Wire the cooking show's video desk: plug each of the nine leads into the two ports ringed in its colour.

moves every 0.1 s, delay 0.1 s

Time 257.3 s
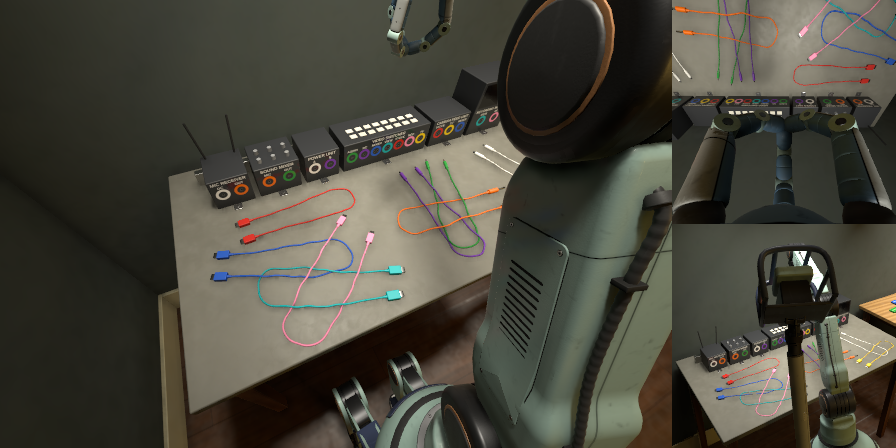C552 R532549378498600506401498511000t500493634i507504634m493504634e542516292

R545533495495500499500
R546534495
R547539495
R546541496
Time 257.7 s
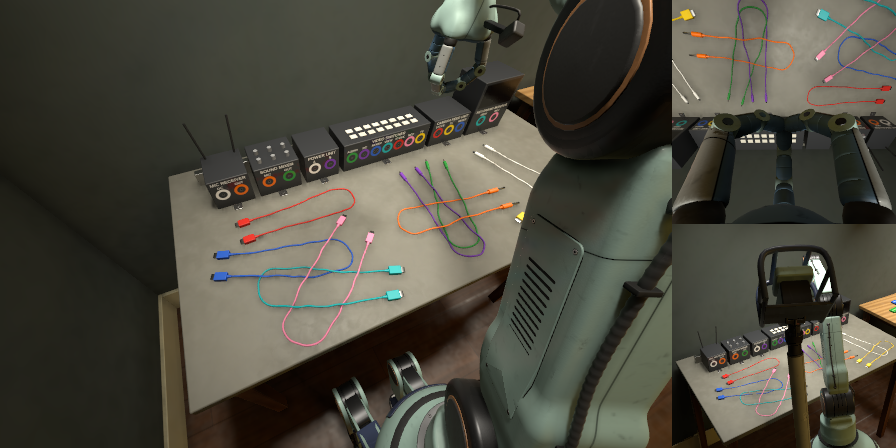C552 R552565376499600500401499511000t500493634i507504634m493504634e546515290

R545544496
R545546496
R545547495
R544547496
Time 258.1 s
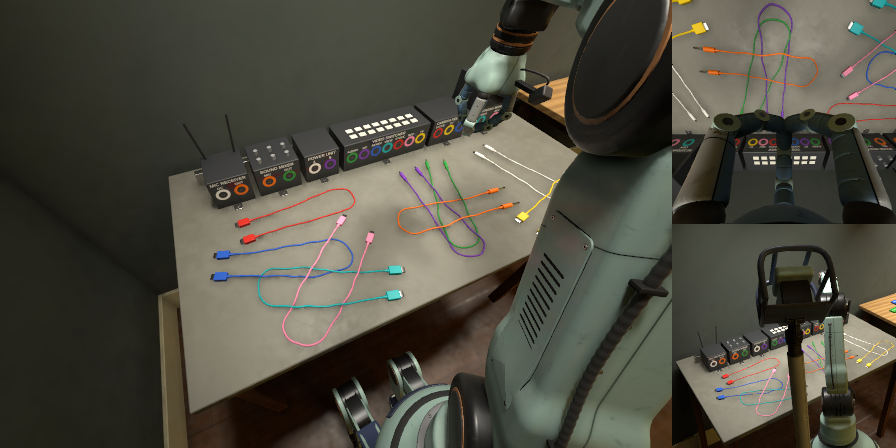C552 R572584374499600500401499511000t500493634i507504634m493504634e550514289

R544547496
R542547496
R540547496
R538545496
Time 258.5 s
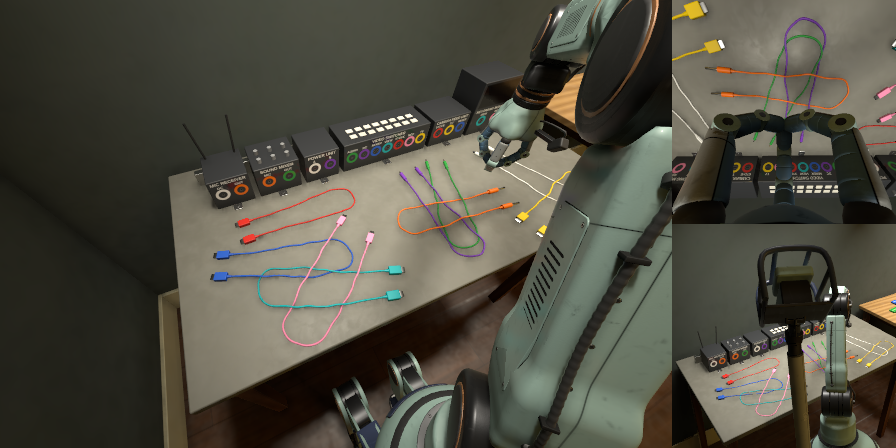C552 R591605372499600500401499511000t500493634i507504634m493504634e556517295

R536544497
R534544497
R531542497
R527537498
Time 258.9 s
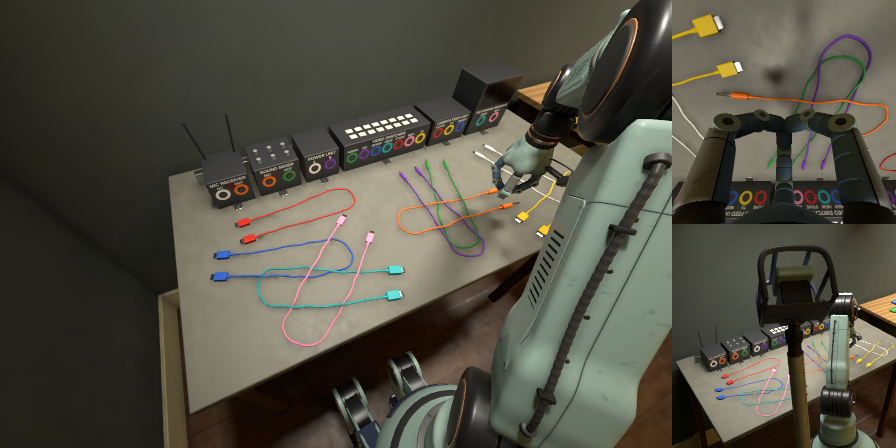C552 R607625370499600500401499511000t500493634i507504634m493504634e564523303

R522532498500500499500
R517525498
R513521499
R511519499
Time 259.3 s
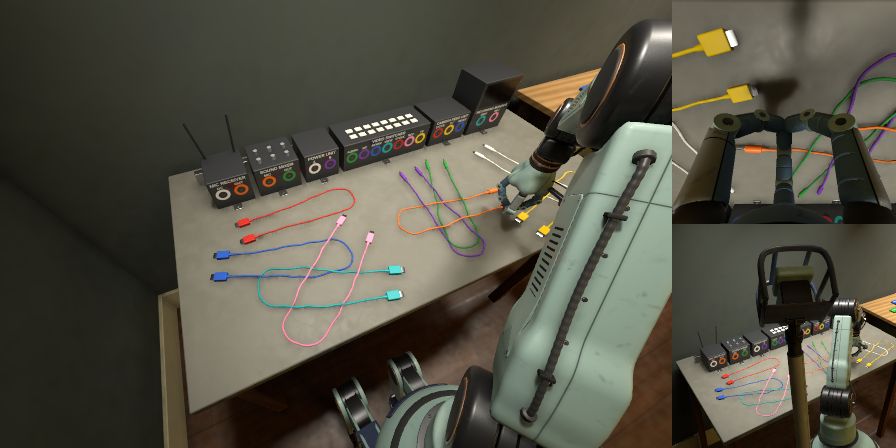C552 R616638369499600500401499511000t500493634i507504634m493504634e572529309

R510517499
R506510499
R502503500
hold
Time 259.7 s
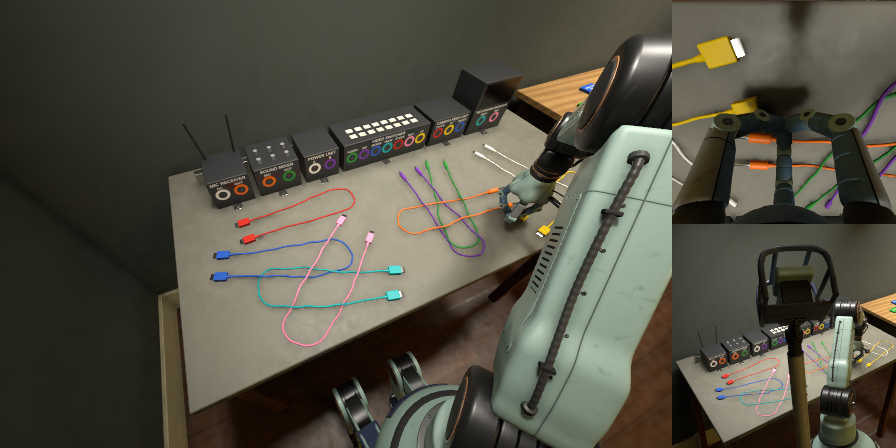C552 R619644369499600500401499511000t500493634i507504634m493504634e575532311

hold
hold
R500493500m504497497
R499485500500501500500t500500498i499499498m501499498
R493479499500505500500t500493499i505502499m495503499
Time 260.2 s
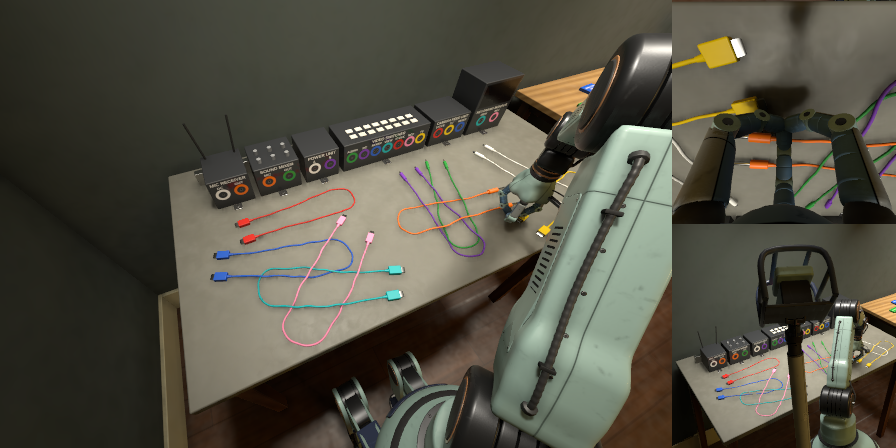C552 R619643369499600500401499511000t500493634i507504634m493504634e575532311

R485478498500510500500t500488500i509505499m491505499
R475486496500517500500i509505500m491505500
R467495495500523500500t500494500
R460500494500528500500
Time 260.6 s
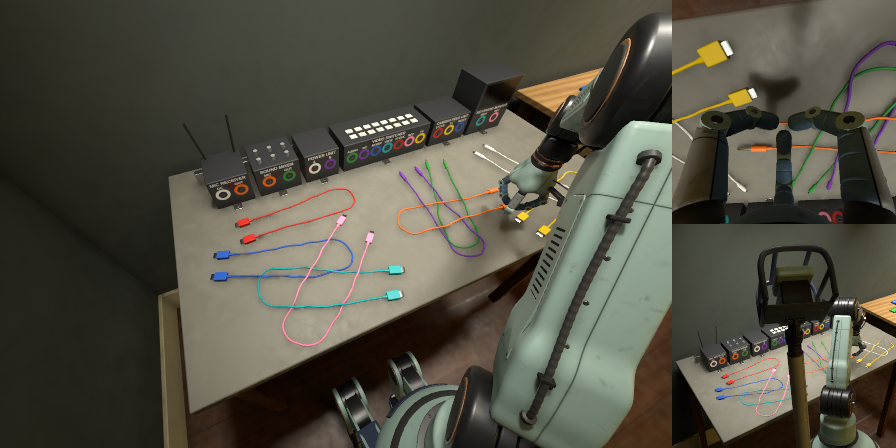C552 R613635368500600500403500526016t500483633i513508632m486508632e570527307

R455501493500531500500t500499499
R453501493500533501500
R454500493500533501500
R454500493499533501500
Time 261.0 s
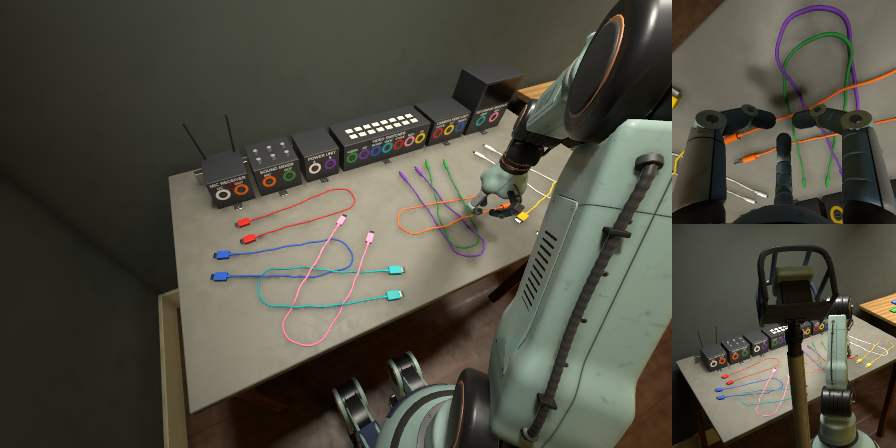C552 R594635365501600500424500565022t500481632i516509633m484509633e560522302

R453501493500533501500
R454501493500532501500
R455500493500532501500
R458500494500530501500
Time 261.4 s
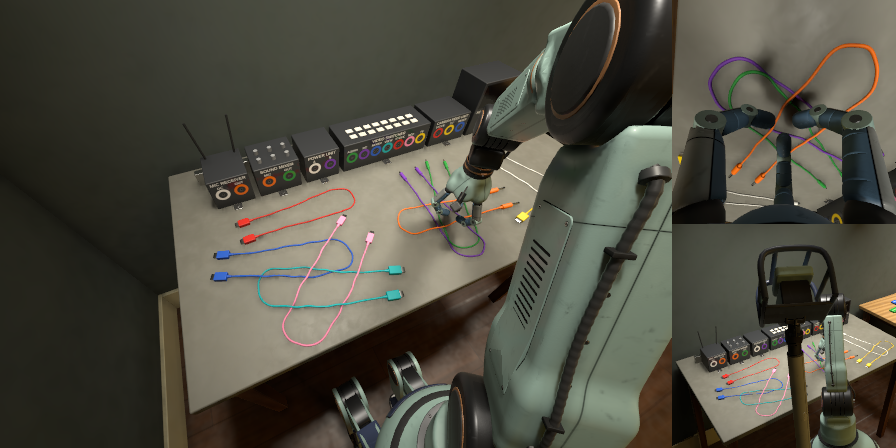C552 R574635362501600500464501593022t500481632i516509633m483509633e552518297

R464501495500526501500
R474501496500518501500
R485500498500511501500
R493500499500506501500
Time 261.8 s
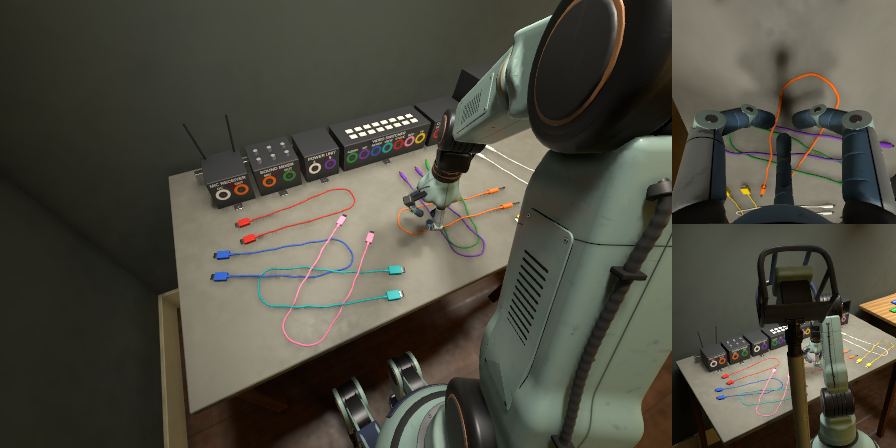C552 R558635360501600500502500600022t500481632i516509633m483509633e547517293

hold
hold
hold
R497507500500503500500
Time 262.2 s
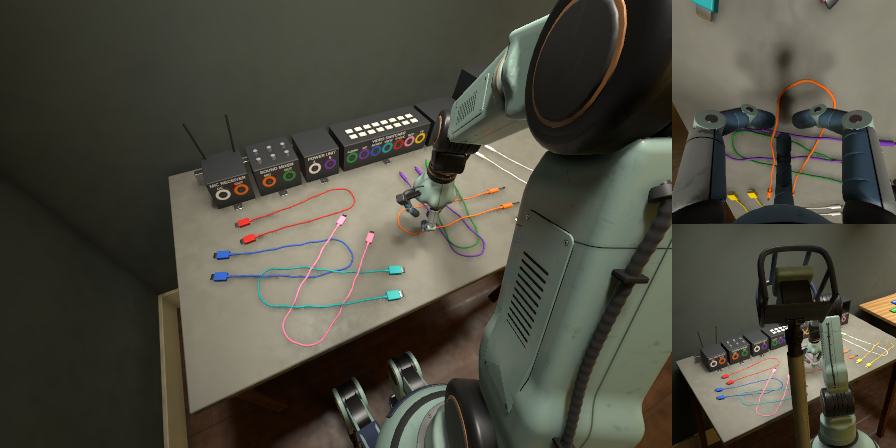C552 R556635359500600500507500600022t500481632i516509633m483509633e546516293

R494516500500507500500
R493526499500509500500
R493531499500508501500
R495524499500505501500
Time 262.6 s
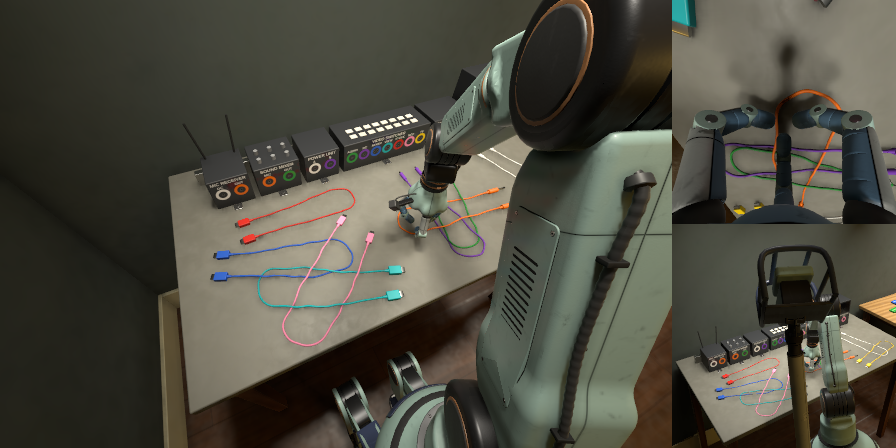C552 R554644359500600499517501599022t500481632i516509633m483509633e546518297

R498514500
hold
R500501500
hold
hold
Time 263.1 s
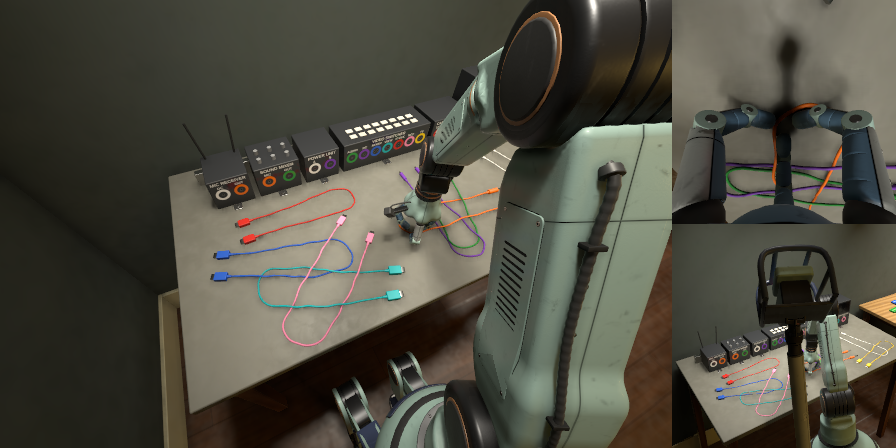C552 R553649359499600499520501598022t500481632i516509633m484509632e546521301

R500501500t500505500i496498500m504498500
R500502500
Rt500505500i496498500m504498500
Rt500504500i496498500m504498500
Ri496498500m504498500
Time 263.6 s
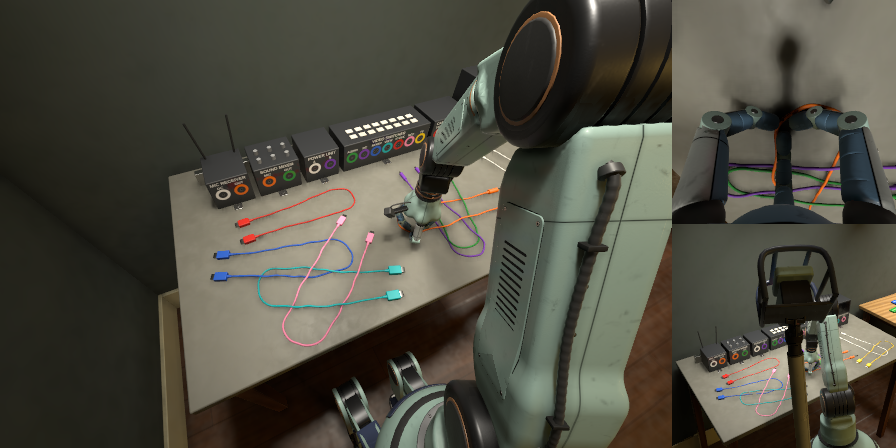C552 R553649359499600500520501598013t500486632i513507632m487507632e546521301

Rt500504501
Ri496498500m504498500
Rt500504500i496497500m504498500
Rt500505500m504497500
